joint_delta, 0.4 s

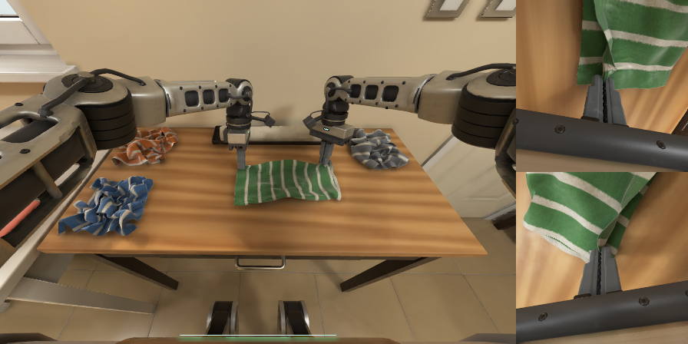R joints 90 22 -115 52 -66 86 -102, 521 -211 834, -30 0 -95, 75 62 -23, 2. L joints 86 4 -108 48 -69 87 -53, 501 51 835, -30 0 -95, -95 7 30, 2. Torso joints 383. Base. Head 0 50. Camera 117 0 1252, 65 0 -76, 0 -100 0

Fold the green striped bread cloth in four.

R496494501487499500494498 L496493499484499501492498 E500499
